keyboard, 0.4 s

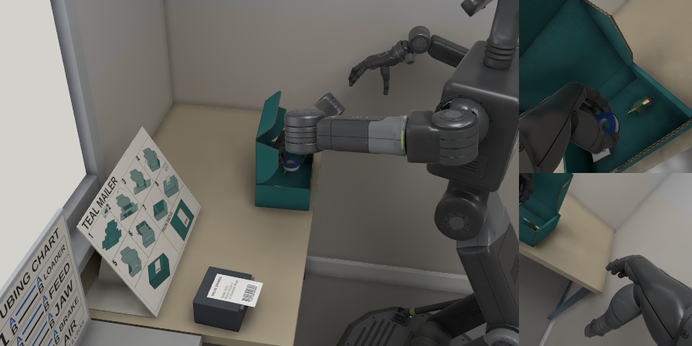R 371 888 1722, -16 99 4, -96 -17 23, 96, tips 15 -12 123, 21 106 124, 4 107 125, -12 107 122, -28 104 103. L 104 992 1451, 1 100 -1, 97 -1 -23, 39, tips 16 -17 124, 21 -67 125, 4 -74 126, -12 -69 122, -27 -68 109. Base. Camera 1901, 0 59 81, 100 -1 0

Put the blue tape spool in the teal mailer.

L> a8 f45 s1 x15
